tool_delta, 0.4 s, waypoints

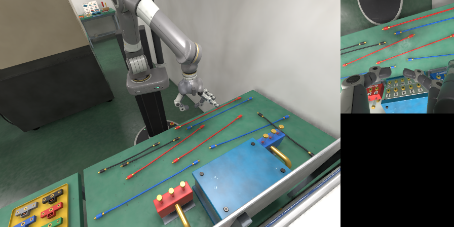R 42 538 578, 1 100 -5, 99 0 16, 26, tips 0 -26 158, 30 125 157, 0 23 160, -30 122 159. Base. Camera 811, -9 70 71, 99 12 0

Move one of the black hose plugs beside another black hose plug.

R504499599500500500499t500500500i500501500m500500500r500503497 B500500500
